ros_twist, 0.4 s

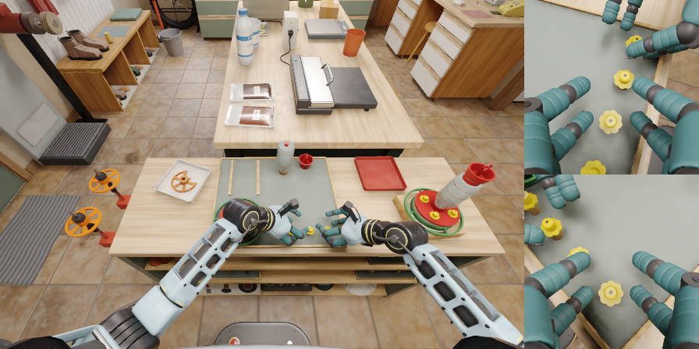R 418 -198 53, 46 51 -73, 74 -67 0, 36, tips 19 -26 131, 19 26 131, -19 26 131, -19 -26 131. L 413 -103 63, 22 -67 -71, -95 -31 0, 36, tips 19 26 131, 19 -26 131, -19 -26 131, -19 26 132. Base. Head 0 53. Camera 127 -2 685, 60 0 -80, 0 -100 0

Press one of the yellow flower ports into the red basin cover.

right_twist: {linear: {x: 0.000, y: 0.001, z: -0.002}, angular: {x: 0.00, y: 0.00, z: 0.00}}
right_gripper: {position: 0.036}
right_thumb: {thumb_x: 0.000, thumb_y: 0.000, thumb_z: 0.000}
right_index: {index_x: 0.000, index_y: 0.000, index_z: 0.000}
right_middle: {middle_x: 0.000, middle_y: 0.000, middle_z: 0.000}
right_ring: {ring_x: 0.000, ring_y: 0.000, ring_z: 0.000}
left_twist: {linear: {x: 0.001, y: 0.001, z: -0.009}, angular: {x: 0.00, y: 0.00, z: 0.00}}
left_gripper: {position: 0.036}
left_thumb: {thumb_x: 0.000, thumb_y: 0.000, thumb_z: 0.000}
left_index: {index_x: 0.000, index_y: 0.000, index_z: 0.000}
left_middle: {middle_x: 0.000, middle_y: 0.000, middle_z: 0.000}
left_ring: {ring_x: 0.000, ring_y: 0.000, ring_z: 0.000}
cmd_vel: {linear: {x: 0.000, y: 0.000}, angular: {z: 0.000}}
head: {pan: 0.00, tilt: 0.00}
